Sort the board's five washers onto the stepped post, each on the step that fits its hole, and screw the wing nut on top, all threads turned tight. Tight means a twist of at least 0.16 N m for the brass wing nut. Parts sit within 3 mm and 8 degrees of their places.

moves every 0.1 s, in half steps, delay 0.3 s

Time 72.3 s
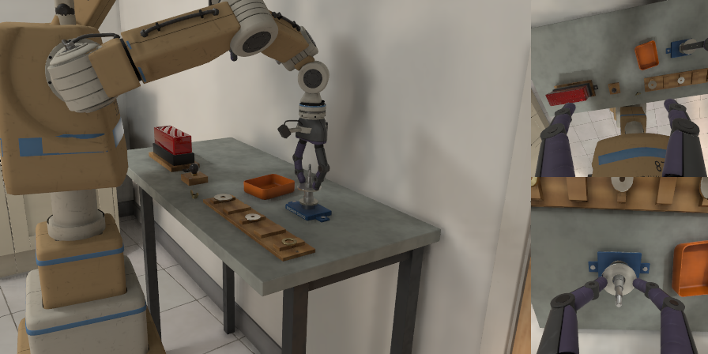C518 R525588522500600500449500586037t500474646i500527647e488501482 L472521578500600500540500408126t500575646i500426647e408463580

R496498499
R496500499
R496502501e503516505
R496502501
R496500499
R496500499
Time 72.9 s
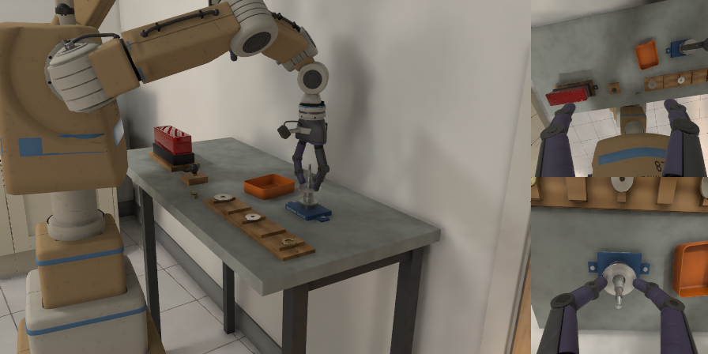C518 R525589522500600500449500586037t500474646i500527647e489502482 L472521578500600500540500408126t500575646i500426647e408463580

R496502499
R496502499
R496504499
R496508499
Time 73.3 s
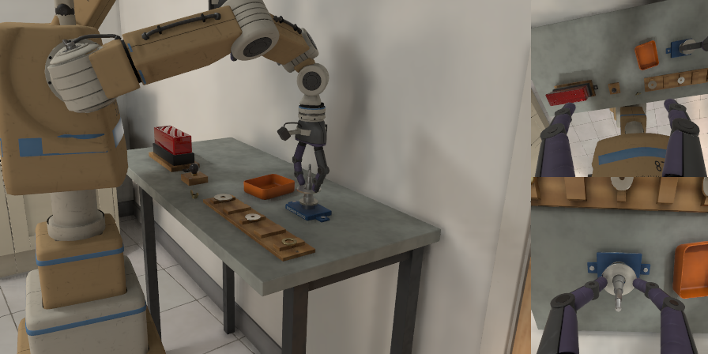C518 R524589522500600500449500586037t500474646i500527647e489503482 L472521578500600500540500408126t500575646i500426647e408463580

R496508499
R496506499
R496502501
hold
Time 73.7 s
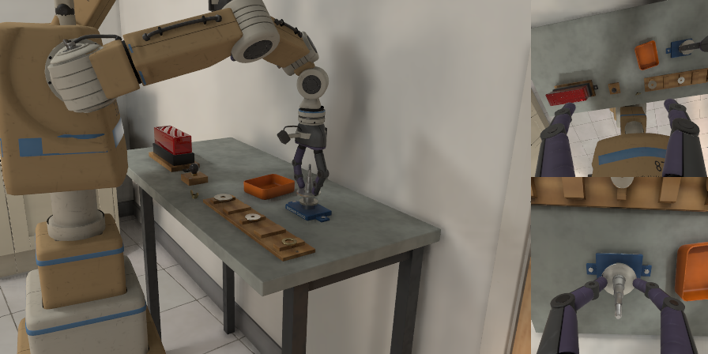C518 R524592522500600500449500586037t500474646i500527647e490504482 L472521578500600500540500408126t500575646i500426647e408463580

R496498499
hold
hold
hold
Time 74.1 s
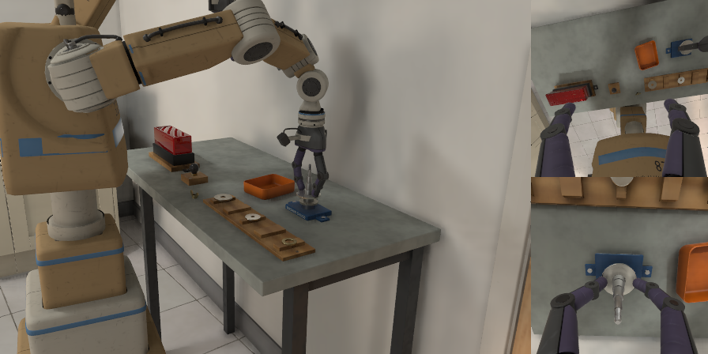C518 R524592522500600500449500586037t500474646i500527647e490504482 L472521578500600500540500408126t500575646i500426647e408463580

Rt500508498i500487497
Rt500503499i500493498
Rt500497500i500501499
Rt500495500i500503500
Rt500495500i500504500
hold
Rt500499500
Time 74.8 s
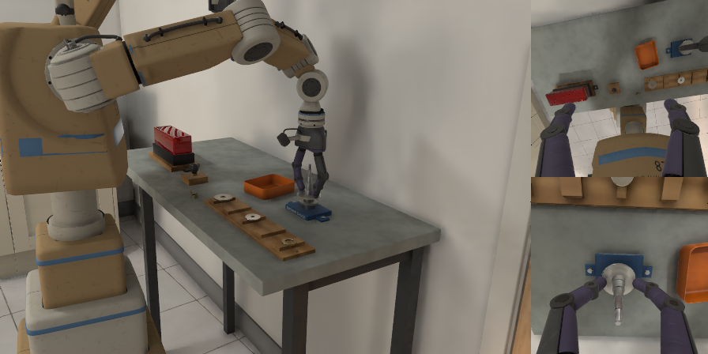C518 R524592522500600500449500586039t500472646i500527646e490504482 L472521578500600500540500408126t500575646i500426647e408463580

hold
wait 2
R496490499
R493478496
R482472491
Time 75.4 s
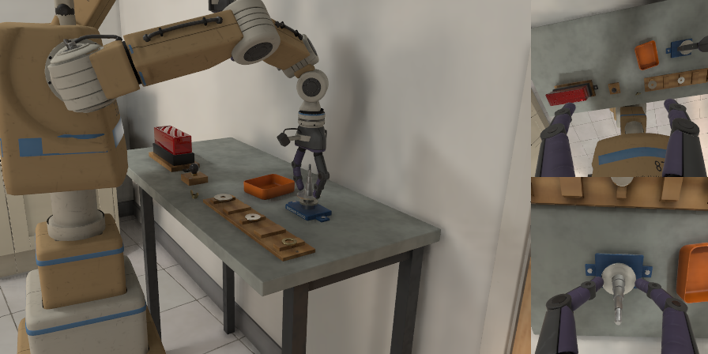C518 R524592522500600500449500586046t500469646i500531647e490504482 L472521578500600500540500408126t500575646i500426647e408463580

R467476483
R458480469
R456482456
R463486443
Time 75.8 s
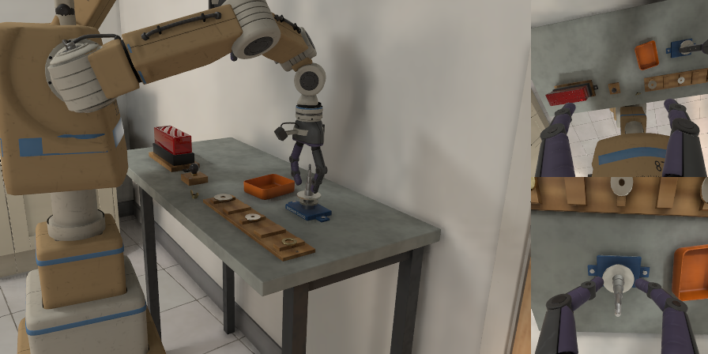C518 R521588520500600500449500586046t500469646i500531647e490501477 L472521578500600500540500408126t500575646i500426647e408463580

R477494430
R486500418
R488504408
R489504404
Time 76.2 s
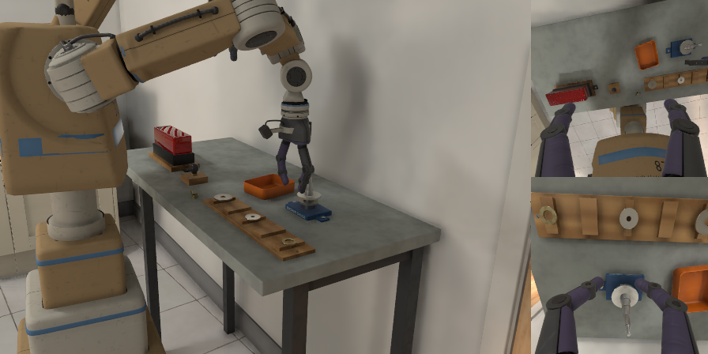C518 R514586508501600500449500586046t500469646i500531647e492497461 L472521578500600500540500408126t500575646i500426647e408463580

R488502402e486502416
R489502413e483502428
R490502425e483504438
R492506442
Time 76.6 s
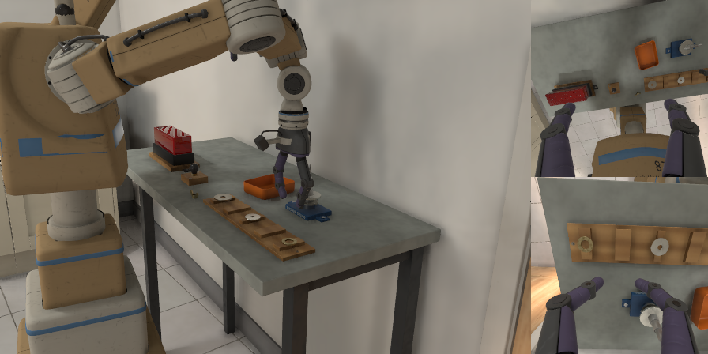C518 R512587487500600501449500586046t500469646i500531647e490498441 L472521578500600500540500408126t500575646i500426647e408463580

R492516457
R496522474
R496526491
R496520499
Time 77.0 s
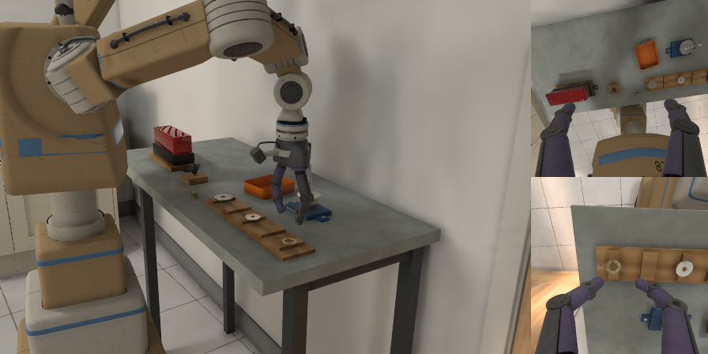C518 R511590473500600500449500586046t500469646i500531647e487500429 L472521578500600500540500408126t500575646i500426647e408463580

R498508501
hold
hold
hold
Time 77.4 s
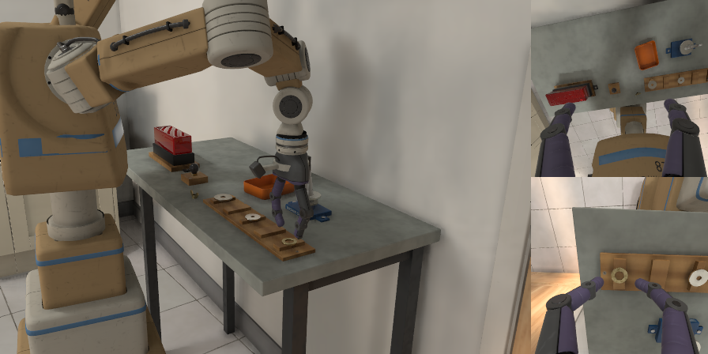C518 R511594472500600500449500586046t500469646i500531647e487502429 L472521578500600500540500408126t500575646i500426647e408463580

hold
hold
R497496503
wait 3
R498506500t500505500i500495500
R498514500
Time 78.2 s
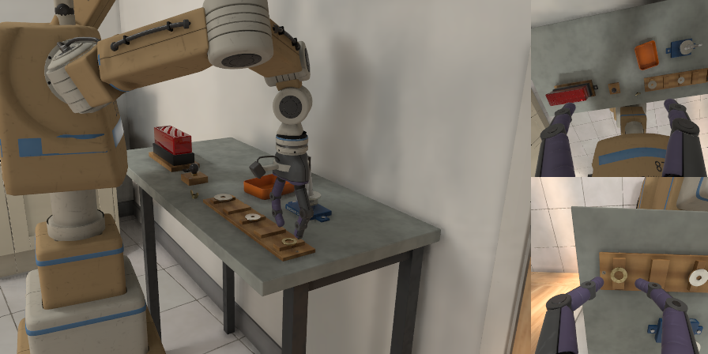C518 R511594472500600500449500586046t500469646i500531647e487502429 L472521578500600500540500408126t500575646i500426647e408463580

R498516501t500505500i500495500
R498514501t500505500i500495500
R498510501t500505500i500495500
R498504501t500505500i500495500
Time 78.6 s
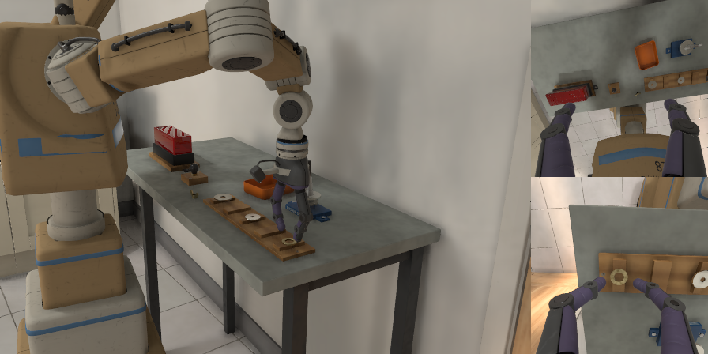C518 R511597472500600500449500586037t500473646i500526647e488504429 L472521578500600500540500408126t500575646i500426647e408463580

R496500499t500505500i500495500
R496498499t500505500i500495500
Rt500505500i500495500
Rt500505500i500495500
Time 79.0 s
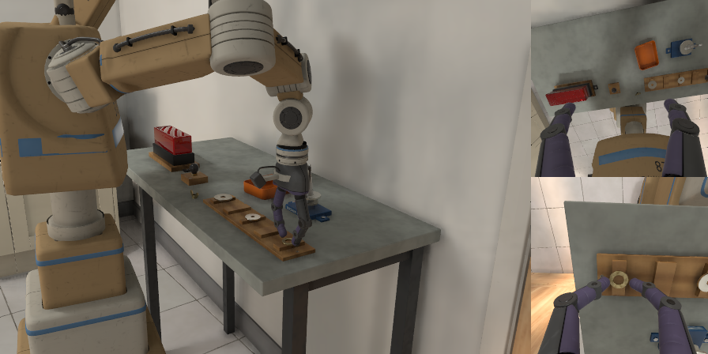C518 R511599472500600500449500586025t500479646i500521647e488505430 L472521578500600500540500408126t500575646i500426647e408463580

Rt500505500i500495500
Rt500505500i500495500
Rt500505500i500494500
Rt500501499i500498499
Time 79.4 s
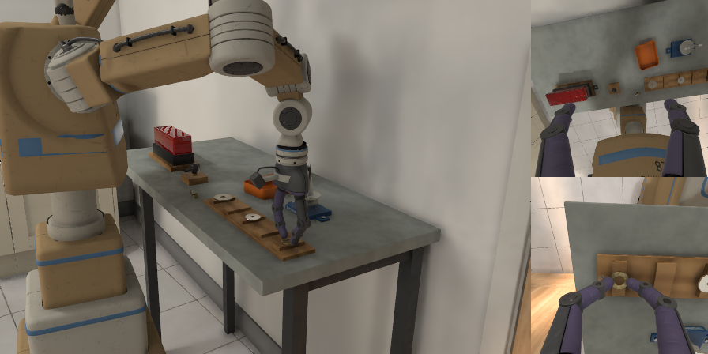C518 R511599472500600500449500586015t500485646i500516647e488505429 L472521578500600500540500408126t500575646i500426647e408463580

Rt500504498i500493497
Rt500507496i500488495
hold
hold
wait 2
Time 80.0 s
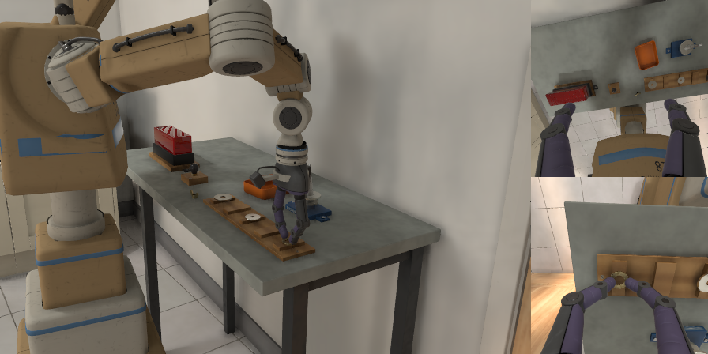C518 R511599472500600500449500586013t500486646i500516647e488505429 L472521578500600500540500408126t500575646i500426647e408463580

R498478501
R499458504
R501448519
R505444536
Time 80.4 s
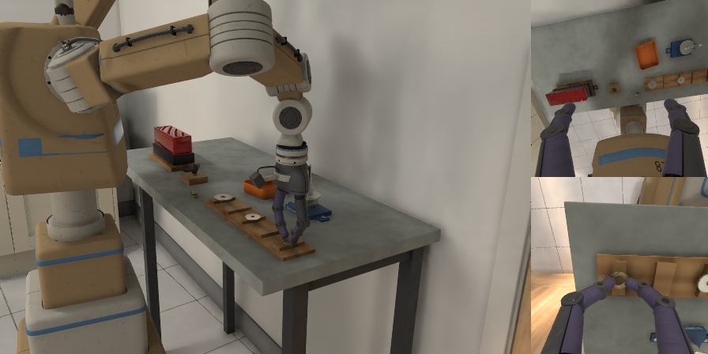C518 R511598472500600500449500586013t500486646i500515647e488504429 L472521578499600500540500408126t500575646i500426647e408463580

R511442554
R517438570
R519438577e504460580
R519436579e499458584
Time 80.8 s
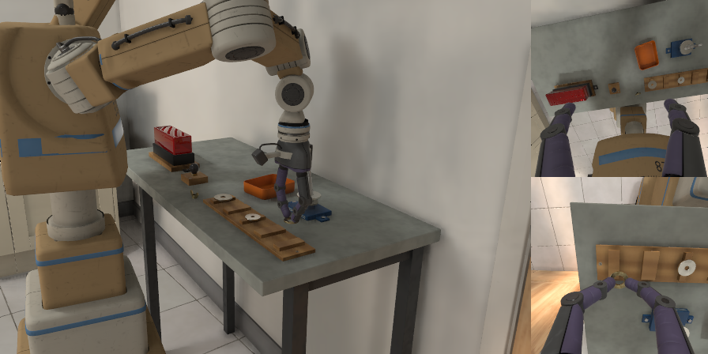C518 R513586479500600500449500586013t500486646i500515647e488498435 L472521578500600500540500408126t500575646i500426647e408463580

R518434581e491456591
R518436583e485462597
R520450584
R521464588
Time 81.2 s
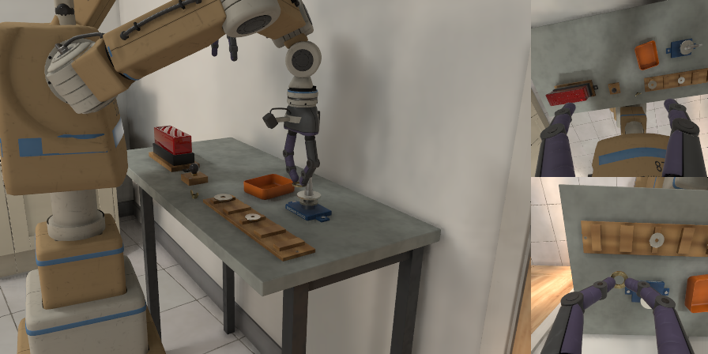C518 R518572497500600500449500586013t500486646i500515647e488489453 L472521578500600500540500408126t500575646i500426647e408463580

R520484584
R517506570
R510530548
R504550524
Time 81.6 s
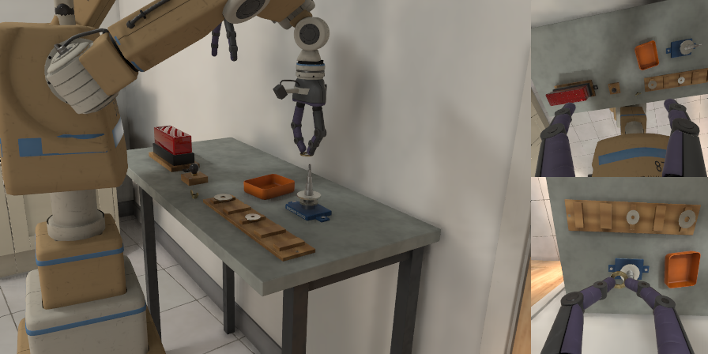C518 R523565515499600500449500586013t500486646i500515647e484487476 L472521578500600500540500408126t500575646i500426647e408463580

R499564510
R498562501
R499550498
R496536499
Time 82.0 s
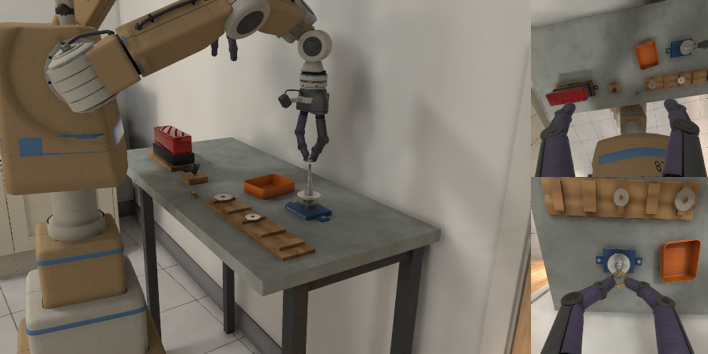C518 R525575523499600500449500586013t500486646i500515647e486495484 L472521578500600500540500408126t500575646i500426647e408463580

R496516499
R496502499
hold
hold
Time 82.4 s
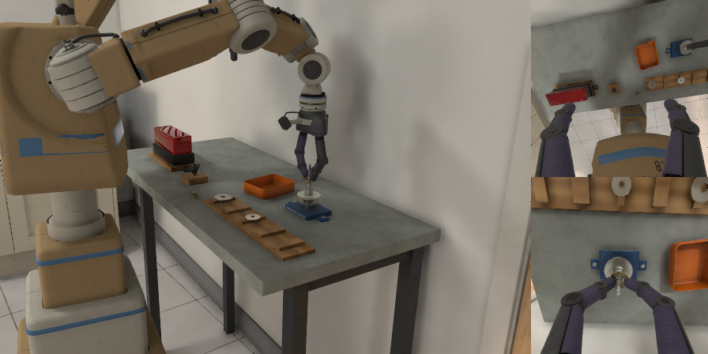C518 R525584523500600500449500586013t500486646i500515647e488500483 L472521578500600500540500408126t500575646i500426647e408463580

hold
hold
R494498499
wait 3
R496498501
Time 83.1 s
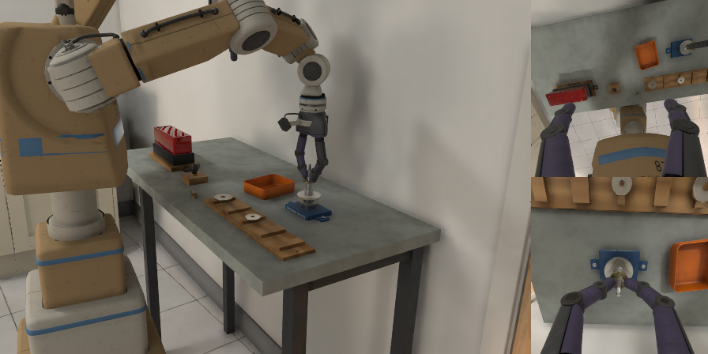C518 R525584522500600500449500586012t500486646i500515647e488500482 L472521578500600500540500408126t500575646i500426647e408463580

R496500501
R496502501
R496502499
R496502499
R496502501
R496502501
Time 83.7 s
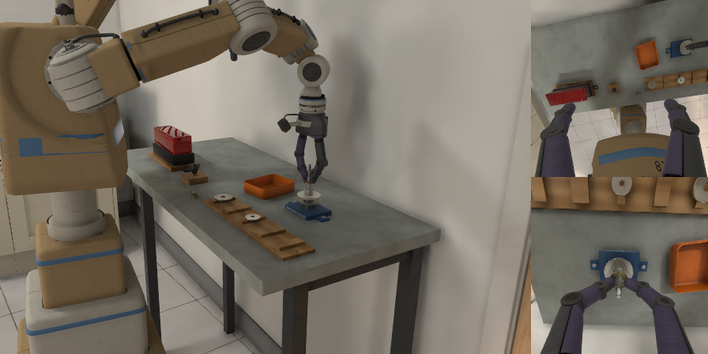C518 R525585522500600500449500586012t500486646i500514647e488500482 L472521578500600500540500408126t500575646i500426647e408463580

R496502501
hold
R496502499
hold
